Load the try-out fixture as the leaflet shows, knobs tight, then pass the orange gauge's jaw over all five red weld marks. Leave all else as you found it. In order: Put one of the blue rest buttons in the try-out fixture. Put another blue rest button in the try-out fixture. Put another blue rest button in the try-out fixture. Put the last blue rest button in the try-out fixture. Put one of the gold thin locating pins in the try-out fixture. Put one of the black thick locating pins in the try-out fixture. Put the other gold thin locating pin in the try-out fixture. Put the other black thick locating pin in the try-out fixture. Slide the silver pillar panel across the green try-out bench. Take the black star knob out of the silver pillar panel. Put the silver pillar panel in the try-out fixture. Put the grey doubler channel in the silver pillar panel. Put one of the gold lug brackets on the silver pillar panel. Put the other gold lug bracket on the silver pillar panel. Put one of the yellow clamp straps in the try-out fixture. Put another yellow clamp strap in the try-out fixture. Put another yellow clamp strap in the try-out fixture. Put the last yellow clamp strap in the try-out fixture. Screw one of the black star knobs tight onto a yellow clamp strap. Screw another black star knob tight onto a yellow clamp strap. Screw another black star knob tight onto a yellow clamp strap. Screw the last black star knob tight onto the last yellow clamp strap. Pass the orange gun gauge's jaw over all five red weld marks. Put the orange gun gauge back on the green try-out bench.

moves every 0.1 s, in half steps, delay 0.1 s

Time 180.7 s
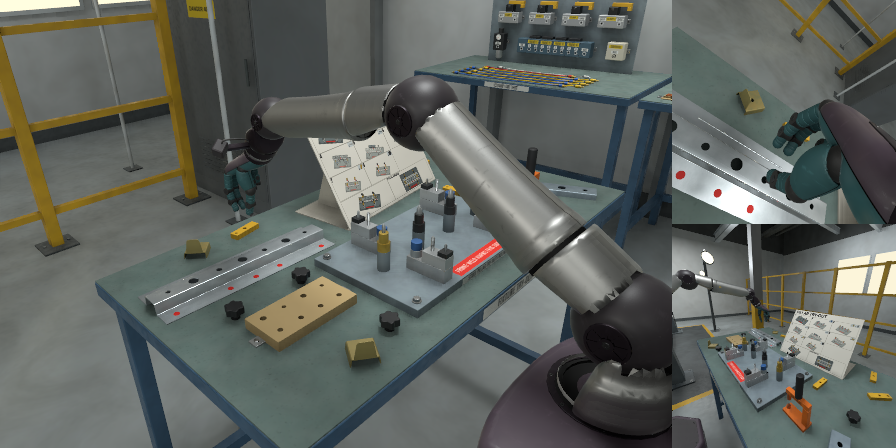C527 R447616504500600500432501573043t515517625i524576626m506574626r490540566l479539559e528547422

Rm500512500
hold
hold
hold
hold
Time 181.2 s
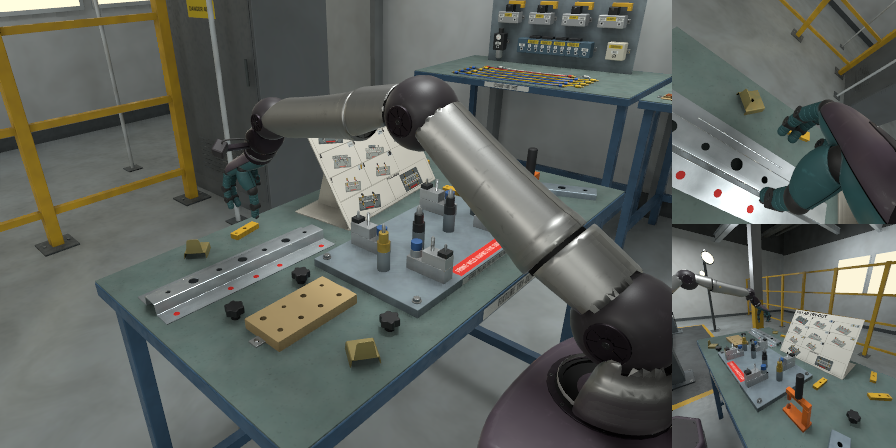C527 R447616504500600500432501573063t515508625i524586626m506586626r490540566l479539559e528547422

hold
R499522497
R495548497
R489584496
R484610496t500503500i500497500m500497500
R482626495t500506500i500499500
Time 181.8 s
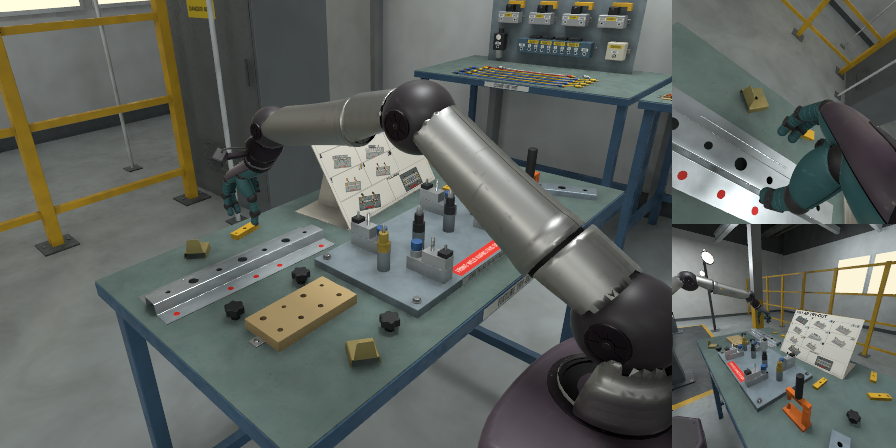C527 R446624503500600500432501573063t515508625i524586626m506586626r490540566l479539559e525551423

R482628495502502501500t500503500i500498500
R489612496t500506499i500498499m500497499r500500499
R495588497t500504500i500496500m500495500r500500501
R500556500t500504500i500495500m500495500r500500501
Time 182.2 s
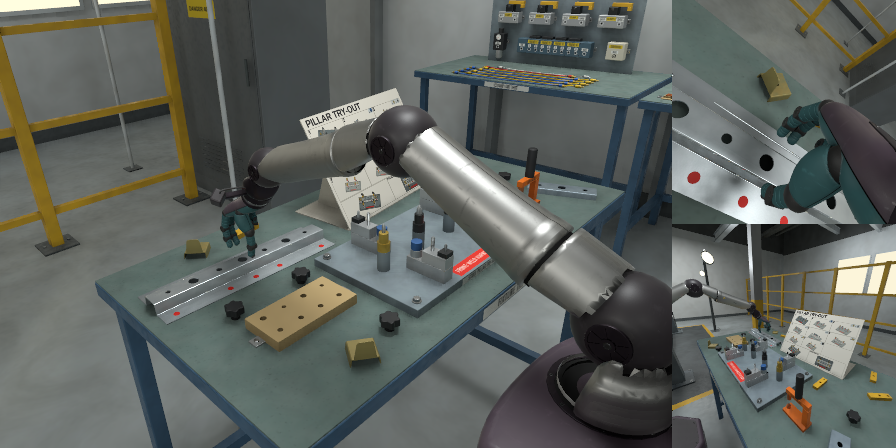C527 R443643503500600500432500574053t515514624i524582625m506582625r490540566l479539559e521560425

R503532499t500504500i500495500m500495500
Ri500495500m500495500
Rt500504500i500495500m500495500
Rt500498500i500495500m501500500r500500499
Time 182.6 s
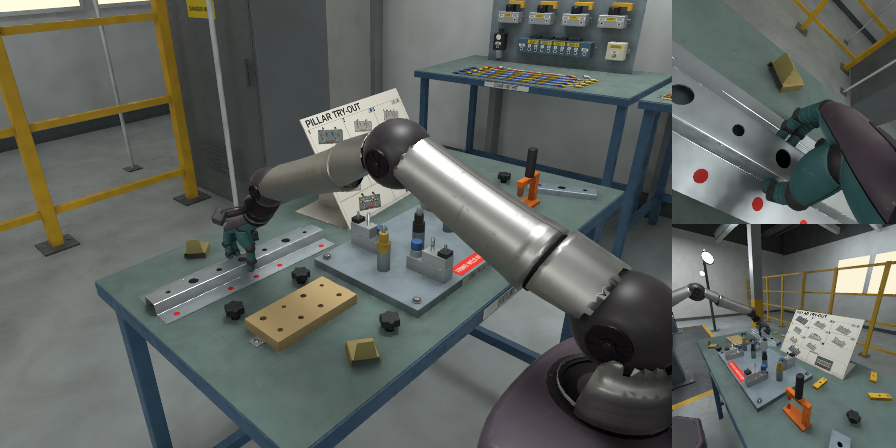C527 R443649503500600500432500574044t515517624i524575626m506576626r490540566l479539559e521562426

Rt500505500i500497500m500497499
Rt501518496i499492498m500491497r500500497l500500498
Rt502529493i498486497m499485496r500500497
Rt502530491i498484496m499484495r500500497l501500497
Rt503530491i498483496m499483495r500500497
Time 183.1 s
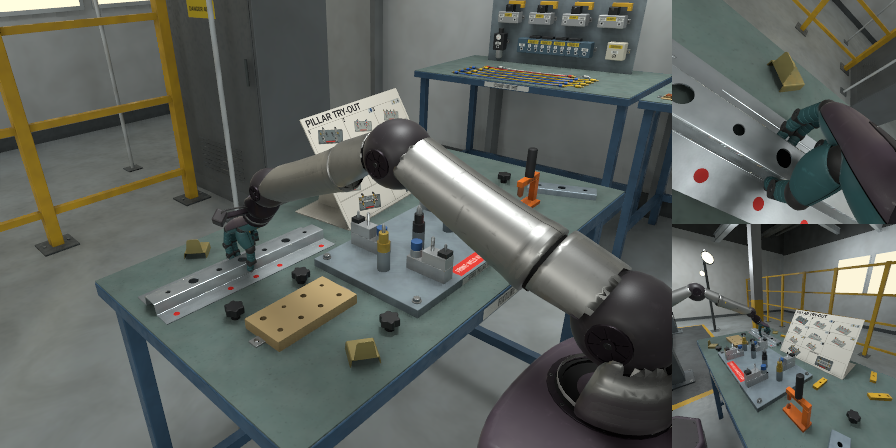C527 R443649503500600500432500574040t515520624i523575625m506575625r490540563l479539557e520562426

Rt503530491m500483495r500500497l501501498
Rr500500497l500500498
Rr500500497l500500498
hold
Rr500501497l500501498
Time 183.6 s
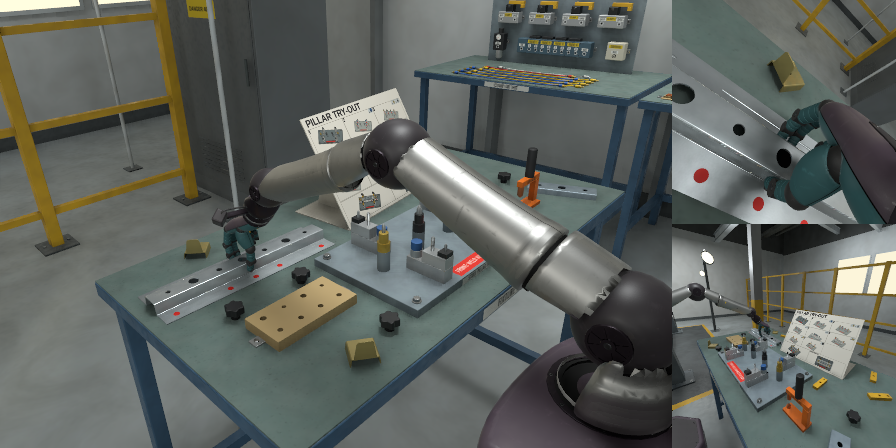C527 R443649503500600500432500574040t515520624i523575625m506575625r490540559l479539554e521562426

R503496499
R503488499
R503464499r499501499l500501499
R503434499
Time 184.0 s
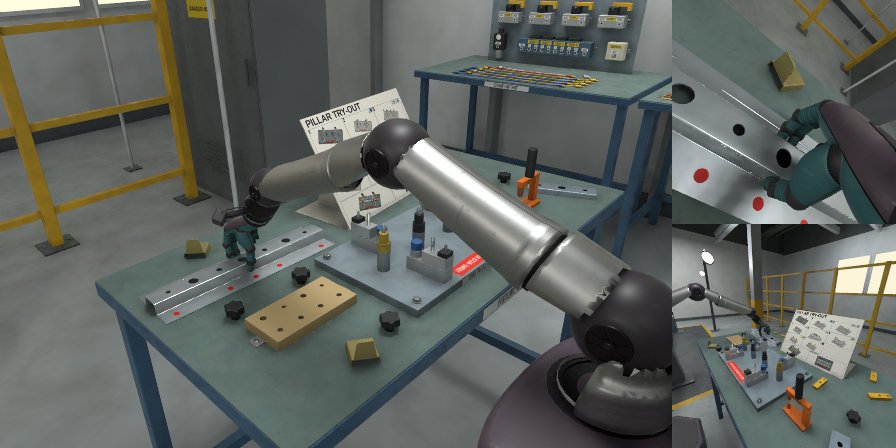C527 R443649503501600500432501574040t515520624i523575625m506575625r490541557l479541552e521562426

R506390501
R511356501r500502499l500501499
R522356501t501517494i500490498m500490497
R529362505t500507498i500493499m500493499
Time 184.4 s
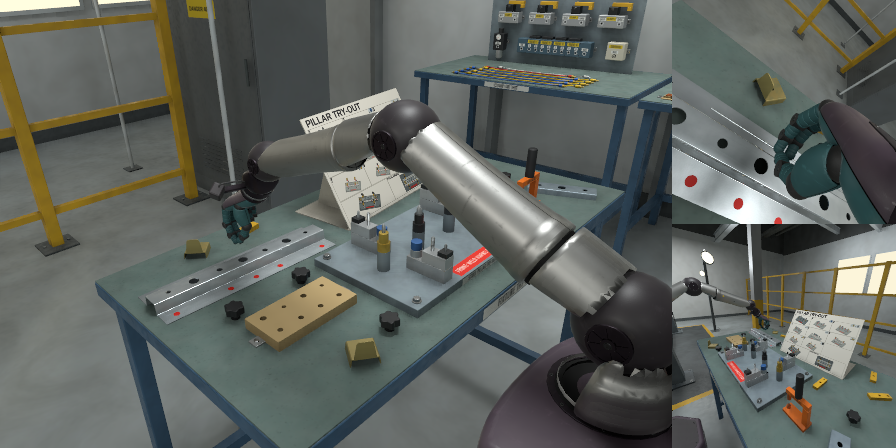C527 R444630503500600501432499574000t518549616i522559622m506557620r490543556l478542551e524553423

R532384504t497484508i502505503m500504505r500497510l501497509
R524424502t498485508i501504503m500504505
Rt498490506i501502502m500502504
Rt500500502i500498501m500497501
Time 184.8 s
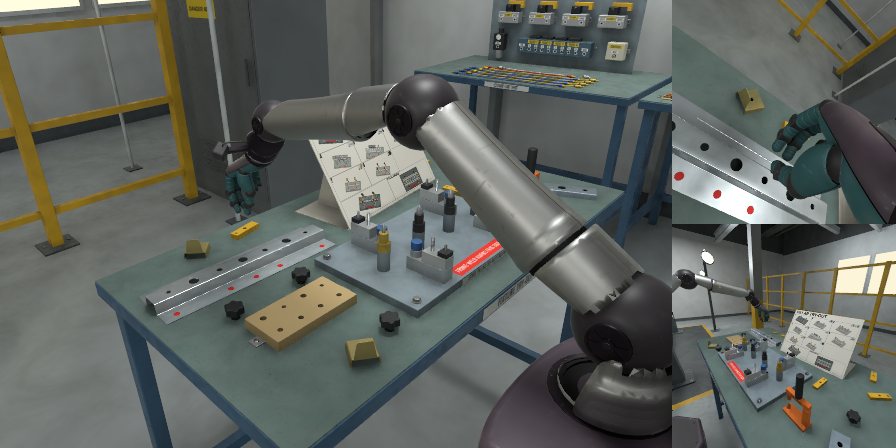C527 R448616504500600500433500574010t515535624i524562625m506559625r490540565l479539559e528546422

Rt500505500i500496500m500495500
Rt500505500i500496500m500495500
Rt500505500i500495500m500495500
Rt500488500i500508500m500512500
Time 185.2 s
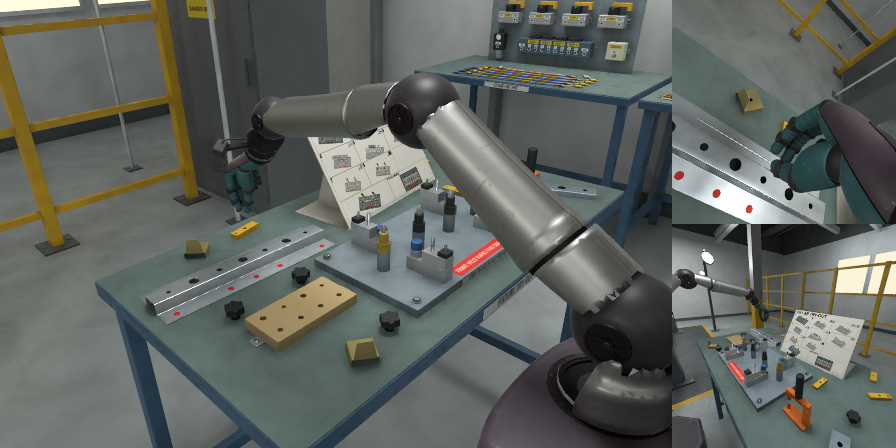C527 R448616504500600500432500574000t515541624i524557625m506553625r490540566l479539560e528546421

Rt500476500i500519500m500523500
Rt500469500i500526500m500528500
Rt500477500i500521500m500519500
Rm500512500
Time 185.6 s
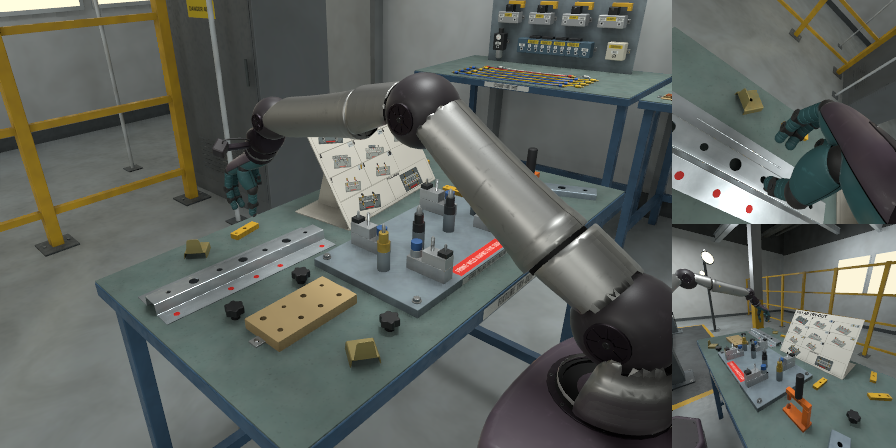C527 R447616504500600500432500574055t515512625i524582626m506581626r490540566l479539560e528546422

hold
hold
hold
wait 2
R498522499
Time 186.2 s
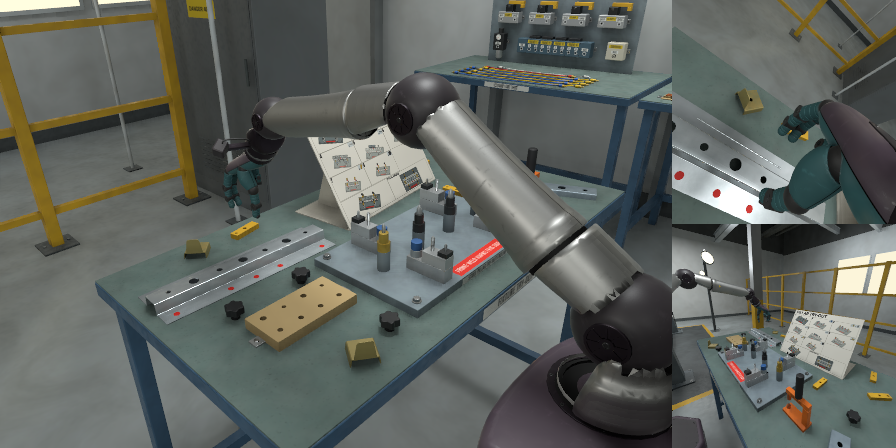C527 R447616504500600500432500574064t515507625i524586625m506586626r490540566l479539560e528546422

R495548497
R487586495
R482610495t500504500i500497500m500497500
R481628494t500506500m500497499l500500499
